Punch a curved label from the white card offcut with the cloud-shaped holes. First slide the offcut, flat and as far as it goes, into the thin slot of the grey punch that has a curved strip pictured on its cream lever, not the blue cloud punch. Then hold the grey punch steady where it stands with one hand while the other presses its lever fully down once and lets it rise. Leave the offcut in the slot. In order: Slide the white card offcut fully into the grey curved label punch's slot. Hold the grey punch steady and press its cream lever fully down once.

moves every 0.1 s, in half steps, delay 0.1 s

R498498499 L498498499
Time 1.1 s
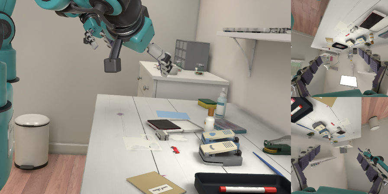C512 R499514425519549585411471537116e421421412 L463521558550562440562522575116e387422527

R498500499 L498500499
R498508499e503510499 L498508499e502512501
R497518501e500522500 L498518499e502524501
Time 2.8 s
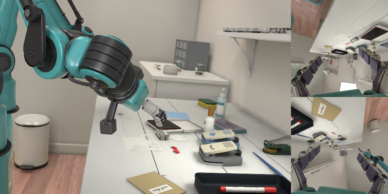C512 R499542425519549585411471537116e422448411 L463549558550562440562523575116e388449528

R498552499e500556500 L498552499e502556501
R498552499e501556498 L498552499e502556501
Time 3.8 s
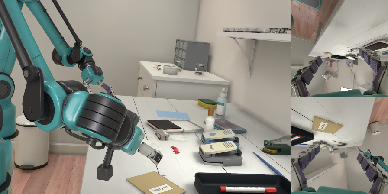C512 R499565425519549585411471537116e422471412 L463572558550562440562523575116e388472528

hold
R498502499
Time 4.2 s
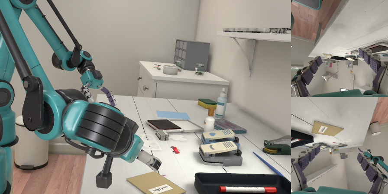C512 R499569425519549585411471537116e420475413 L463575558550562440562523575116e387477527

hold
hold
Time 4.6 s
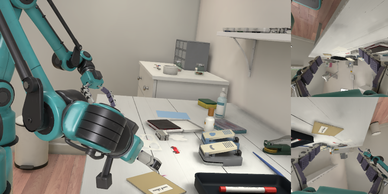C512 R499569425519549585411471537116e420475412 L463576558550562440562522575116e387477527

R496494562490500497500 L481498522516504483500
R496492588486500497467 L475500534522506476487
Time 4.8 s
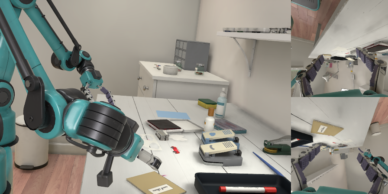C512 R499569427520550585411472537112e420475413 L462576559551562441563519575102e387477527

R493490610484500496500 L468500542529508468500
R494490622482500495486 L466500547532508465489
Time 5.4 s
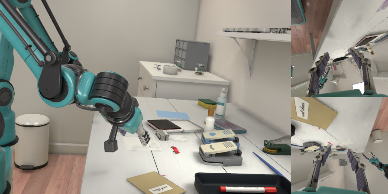C512 R498568455521561576410481540054e403473423 L455576569564560453568482571072e383476526

R494500622482500495500 L466504547533510463500
R494502622482500495489 L466504547533510463492
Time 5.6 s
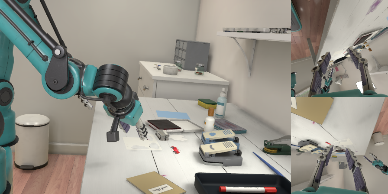C512 R498568462521564574410483540043e398474423 L453576572568559456568472568063e382476527

R495506620482498495500 L466504547533510463500
R496510618482498495492 L464506546535508464492
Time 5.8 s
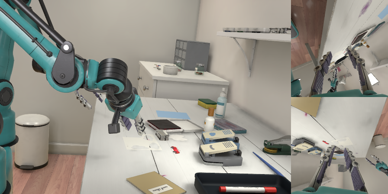C512 R497568475522569569410487541033e395474422 L449577577574554460565456561055e382477530

R497516616484500496500 L465508545534508466500
R496524614485500494500 L465508545534508466493
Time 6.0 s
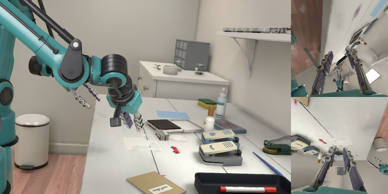C512 R497570484522572566409490541025e395474421 L447578581578550464562444555046e381478533

R496536609487500495500 L466510546532510465500
R497548603487500495500 L465512545533510463495
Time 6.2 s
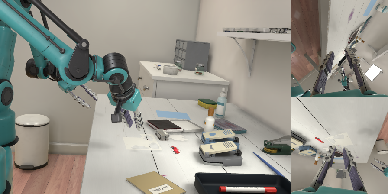C512 R497571491523574563409493542025e398474420 L444578584581547466558436550038e380479537

R496558596486500497500 L465516545533510463500
R497560587488500498500 L465520545533508463497
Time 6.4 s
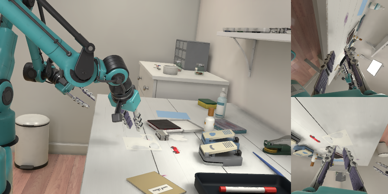C512 R497576502524577559409496542025e403473422 L441580589586541468551424540033e379481543

R497548569490498497500 L465526545532508465500
R497534548494498499500 L465532545534508466500
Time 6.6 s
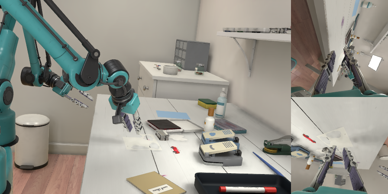C512 R496581509525579556409499542025e409474426 L438582592589534470543415531030e378485550

R497518526 L465538545534510466500
R499506511498500499500 L465544545534510466500
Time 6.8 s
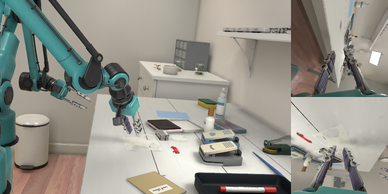C512 R496584513525580555409500542025e413474429 L435585596591529471536409522030e376489557

R499500502 L466546543532510465500
L467546541531508467500
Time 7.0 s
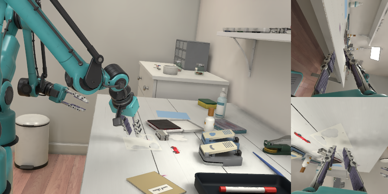C512 R496585514525580555409500542025e415474430 L433588600593523471527404512030e374495564

L471538532526506473500
L479526523519504481500
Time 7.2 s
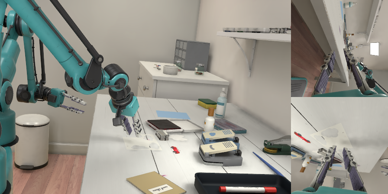C512 R496585514525580555409500542025e415474430 L431591603594518470520402505030e372502572

L490514510510504490500
hold
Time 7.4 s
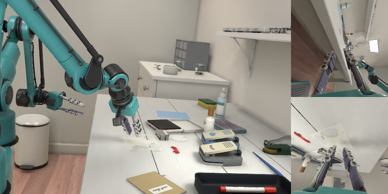C512 R496585515525580555409500542025e415474430 L428595606595513470512401497030e371507576

hold
hold
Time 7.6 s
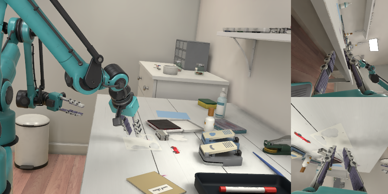C512 R496585514525580555409500542025e415474430 L428595606594512469511401496030e370509577

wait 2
R499496497
R497494496 L497492496
R498494495
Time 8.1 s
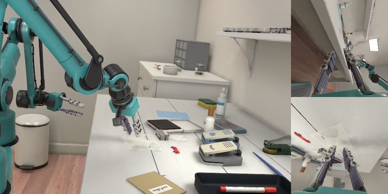C512 R496585514525580555409500542025e415474430 L428596606594512469511401496030e370509577

hold
hold
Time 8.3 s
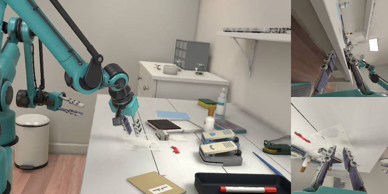C512 R496584514525580555409500542025e414474430 L428595606594512469511401496030e370508577

hold
R498500499
R498506499
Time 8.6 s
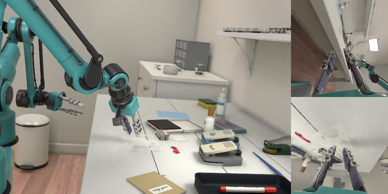C512 R496584514525580555409500542025e414474430 L428595606594512469512401496030e370508577

R498516499
R501524498
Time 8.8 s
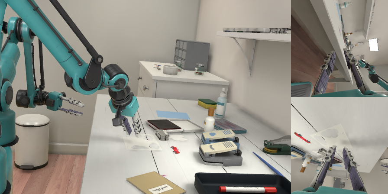C512 R496585514525580555409500542025e415474430 L428595606594512469511401496030e370508577

R501528498
R501528498
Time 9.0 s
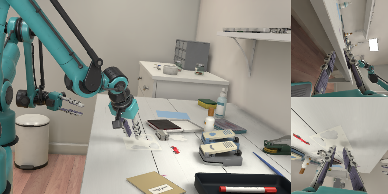C512 R496587514525580555409500542025e416475431 L428595606594512469512401496030e370508577

R499524497499500502500
R499518497
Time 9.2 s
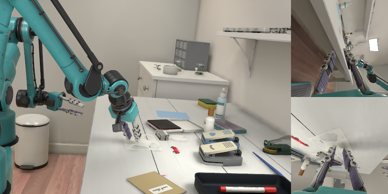C512 R496589514525580555409500542025e418475433 L428595606594512469512401496030e370508577

hold
hold
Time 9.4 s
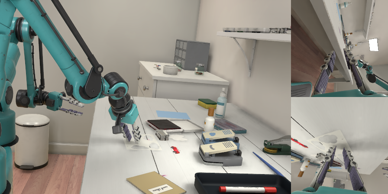C512 R496591514525580555409500542025e420475434 L428595606594512469511401496030e370508577

hold
R491504500499494502500
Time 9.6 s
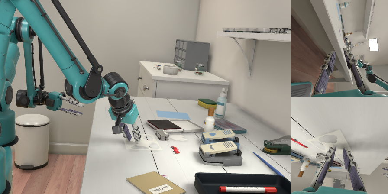C512 R496591514525580555409500542025e420475434 L428595606594512469511401496030e370508577

R481504501497488501500
R473502508494476503497
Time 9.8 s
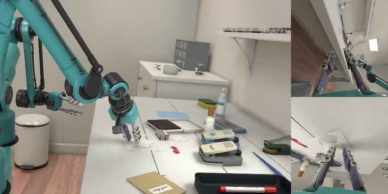C512 R496591514525580555409500541025e420475434 L428595606594512469511401496030e370508577

R468502512491466504509
R470502518488456505500
